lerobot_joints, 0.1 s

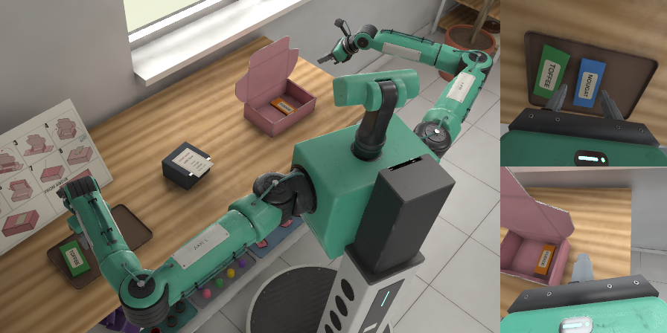R joints 101 62 -101 101 95 -44 0, 689 -292 157, 54 43 -72, 62 -79 0, 0. L joints 91 112 -95 106 89 -87 16, 311 682 52, 0 0 -100, 36 -93 0, 64. Torso joints 546. Base. Camera -606 701 1293, 59 -33 -74, -43 -90 5
{"right_j1.pos": 101.0, "right_j2.pos": 62.3, "right_j3.pos": -100.9, "right_j4.pos": 101.1, "right_j5.pos": 94.6, "right_j6.pos": -44.1, "right_j7.pos": 0.1, "right_grip.pos": 0, "left_j1.pos": 91.3, "left_j2.pos": 111.6, "left_j3.pos": -94.6, "left_j4.pos": 106.5, "left_j5.pos": 88.6, "left_j6.pos": -86.5, "left_j7.pos": 16.3, "left_grip.pos": 58, "t1.pos": 546.3, "forward.pos": 0.0, "left.pos": 0.0, "turn_left.pos": 0.0}

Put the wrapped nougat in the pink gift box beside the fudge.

{"right_j1.pos": 101.0, "right_j2.pos": 62.3, "right_j3.pos": -100.9, "right_j4.pos": 101.1, "right_j5.pos": 94.6, "right_j6.pos": -44.1, "right_j7.pos": 0.1, "right_grip.pos": 0, "left_j1.pos": 91.2, "left_j2.pos": 111.7, "left_j3.pos": -94.5, "left_j4.pos": 106.9, "left_j5.pos": 88.6, "left_j6.pos": -86.5, "left_j7.pos": 16.6, "left_grip.pos": 58, "t1.pos": 546.3, "forward.pos": 0.0, "left.pos": 0.0, "turn_left.pos": 0.0}
